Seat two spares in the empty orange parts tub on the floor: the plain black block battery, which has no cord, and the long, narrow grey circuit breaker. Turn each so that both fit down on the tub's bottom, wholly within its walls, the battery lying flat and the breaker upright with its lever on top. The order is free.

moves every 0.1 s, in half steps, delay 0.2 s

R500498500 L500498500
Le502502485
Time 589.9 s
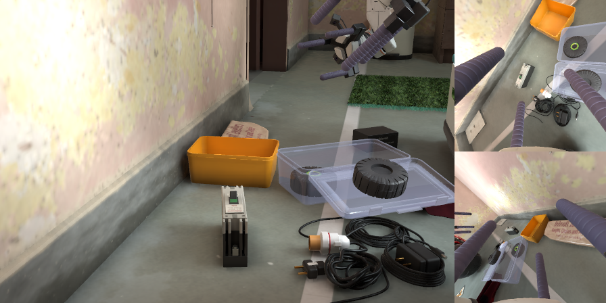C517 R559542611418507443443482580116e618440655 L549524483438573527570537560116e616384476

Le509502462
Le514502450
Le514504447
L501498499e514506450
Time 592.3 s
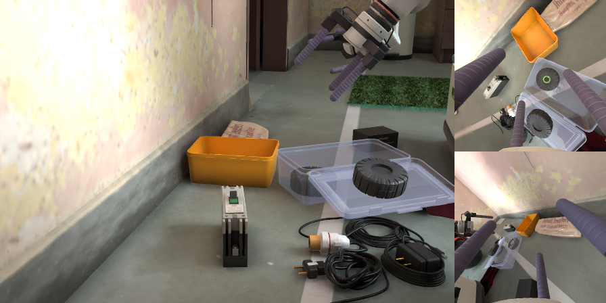C517 R570542637418507443443482580116e629440668 L550549532437577508550533580112e599401516

L539540589502482496500e465556518
L543538585502482496500e458564510
L548538584502484496500e457572512
L552538582502484496500e465578523
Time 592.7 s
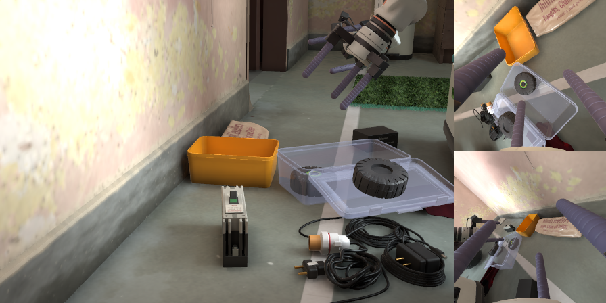C517 R570542637418507443443482580116e629440668 L558558553439579499539531587112e595411526

L558536580500484497500e469582525
L562534579501484499500e469592522
L563532577503482497500e473598521
L565532576502484496500e483604526
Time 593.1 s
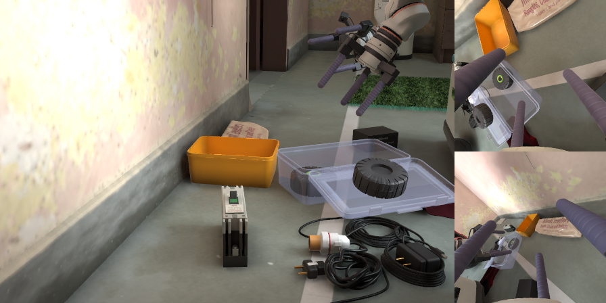C517 R570542637418507443443482580116e629440668 L570567571442581491528530591112e587428531

L566534575502484496500e493604528
L566534575503484497500e505610536
L565530573503484497500e512606535
L558526566503486497500e518596529
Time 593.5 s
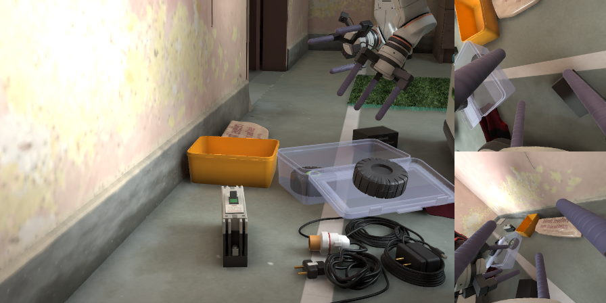C517 R570542637418507443443482580116e629440668 L585575588446583484516528595112e583450537

L547522552501490499500e520582522
L527512530
hold
hold
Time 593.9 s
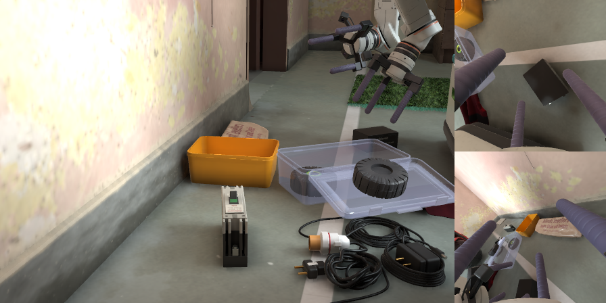C517 R570542637418507443443482580116e629440668 L597580601450584479507528596112e587471543

hold
hold
hold
R500496500 L500498500500498500500
R501494499
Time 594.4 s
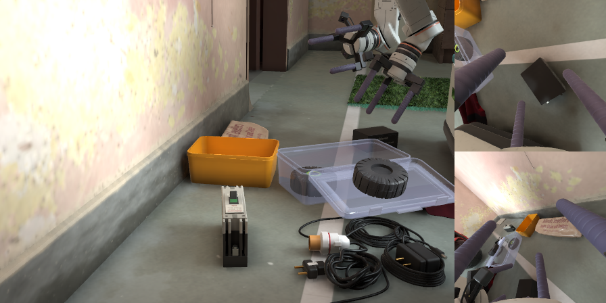C517 R570542637418507443443482580116e629440668 L597581601449584480507527596112e588473544

R501496499
hold
hold
hold
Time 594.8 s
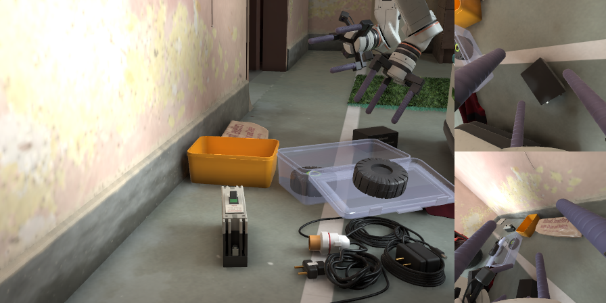C517 R570542637418507443443482580116e629439668 L597581601449584479506527596112e588473544

L493522495e494538484
L486548491e495556483
L485556489e501548489
L489548494
L492544494
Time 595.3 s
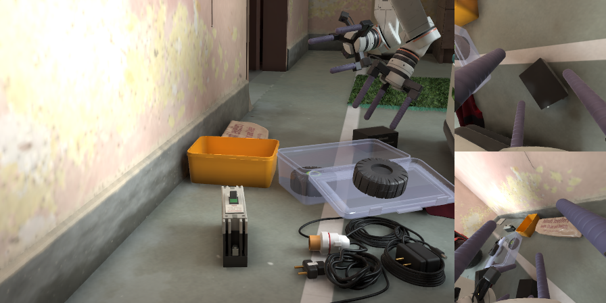C517 R570542637418507443443482580116e629439668 L596586600450584479506528596112e587479542

L493538495500502500460
L495522497501502499460
L497508500503500500460
L500502500501500501460
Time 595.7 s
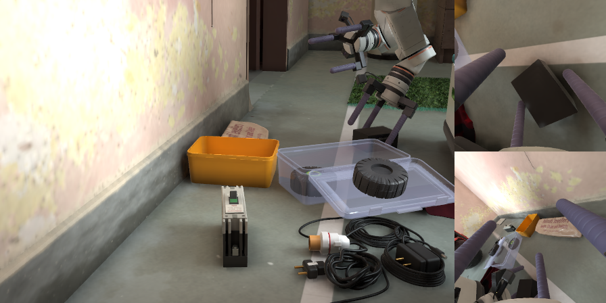C517 R570542637418507443443482580116e629439668 L594597599449584479507528596112e588486541

L501500499500500500460
L501498499500500500490
L501498499500500500490
L500498500500500500490
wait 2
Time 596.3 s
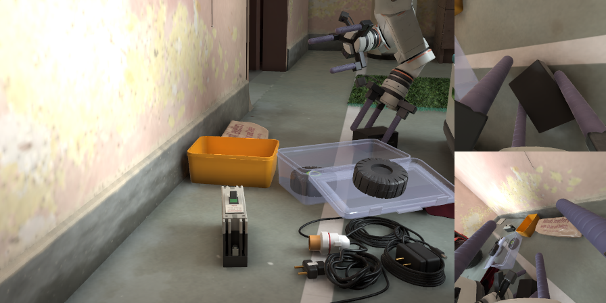C517 R570542637418507443443482580116e629439668 L593598599449584480507527596083e588487541

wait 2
L503478500
L503454500500502500500
L499424501500508500500
L493404498500512500500
L472404487500514500500
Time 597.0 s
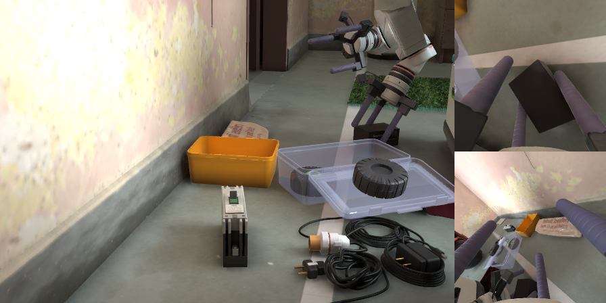C517 R570542637418507443443482580116e629439668 L594594599449584480508527596083e587484541

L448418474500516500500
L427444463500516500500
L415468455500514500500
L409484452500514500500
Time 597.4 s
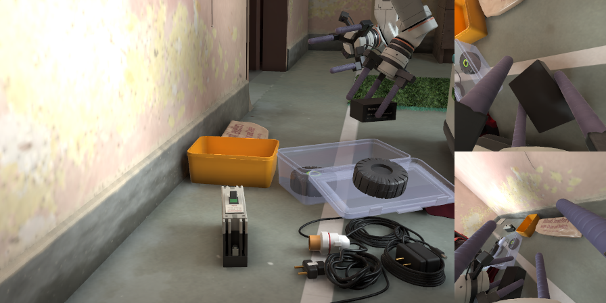C517 R570542637418507443443482580116e629439668 L587575596447584486519527594083e580468533

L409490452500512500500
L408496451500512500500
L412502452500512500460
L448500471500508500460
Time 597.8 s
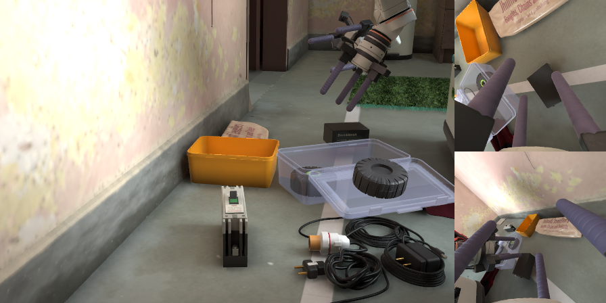C517 R570542637418507443443482580116e629439668 L567570586446584492529527592073e572462515

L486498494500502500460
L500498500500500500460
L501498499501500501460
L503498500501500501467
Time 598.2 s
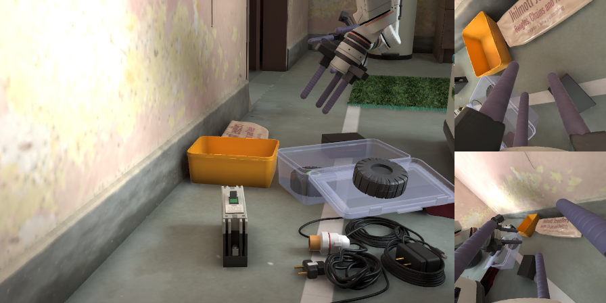C517 R570542637418507443443482580116e629439668 L555571580446584495534527590046e569460505

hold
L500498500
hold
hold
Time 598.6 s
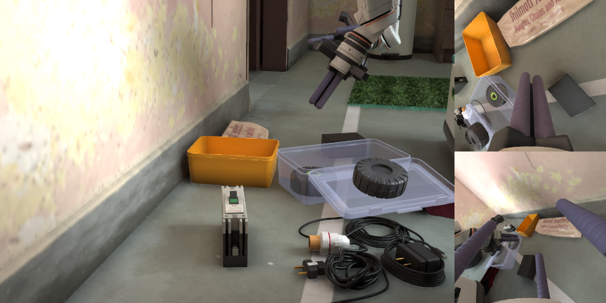C517 R570542637418507443443482580116e629439668 L555571580446584495534527590008e569460505

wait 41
L512504505500498500540
L526512511500496500540
L539520516500496500540
L547524520500494500540
L552526523500494500540
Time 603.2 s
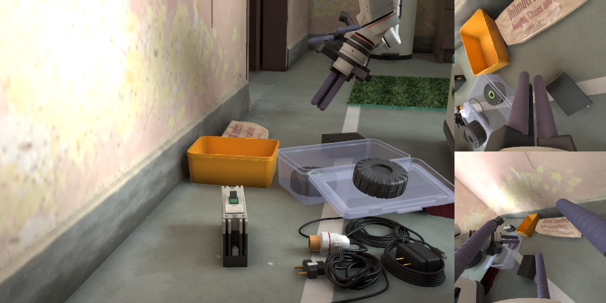C517 R570542637418507443443482580116e629439668 L558572581446584495533527590023e570462508

L550524523500494500540
L541520519500494500532
L529514514
L517508507
